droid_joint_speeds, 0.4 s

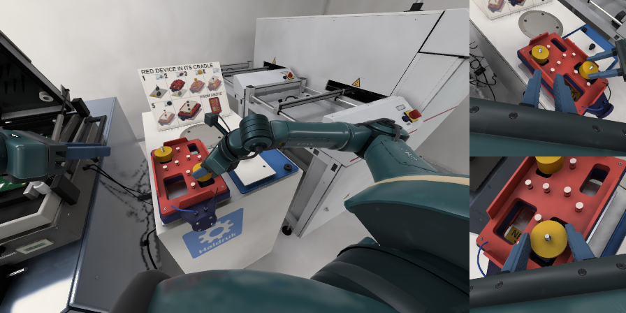R joints 72 57 -72 133 -120 61 37, 439 -101 112, 52 47 -71, 67 -74 0, 53. L joints 97 62 -82 125 -96 45 20, 468 101 227, 53 -65 -55, -77 -64 1, 20. Torso joints 384. Base. Head -27 40. Camera 105 -38 431, 68 -34 -65, -45 -89 0

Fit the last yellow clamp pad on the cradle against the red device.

[-0.03, 0.01, -0.01, 0.00, -0.03, -0.02, 0.00, 0.60, 0.00, 0.00, 0.00, 0.00, 0.00, 0.00, 0.00, 0.82, 0.000, 0.000, 0.000, 0.000, 0.00, 0.00]
